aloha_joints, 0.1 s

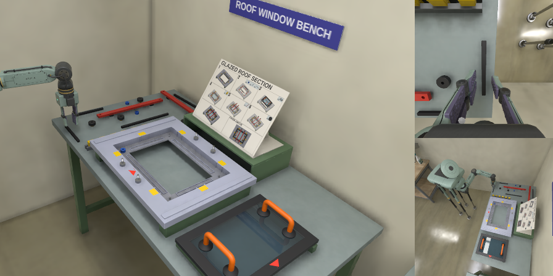R joints -93 98 82 102 -100 -96 71, 600 332 75, 0 0 -100, -99 -17 0, 32. Torso joints 604. Base. Camera 389 -1218 953, 45 72 -53, 87 -48 8
[-1.625, 1.715, 1.439, 1.774, -1.740, -1.670, 1.234, 0.26, 0.604, 0.000, 0.000, 0.000]

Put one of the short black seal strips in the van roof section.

[-1.629, 1.685, 1.463, 1.788, -1.708, -1.650, 1.229, 0.26, 0.604, 0.000, 0.000, 0.000]
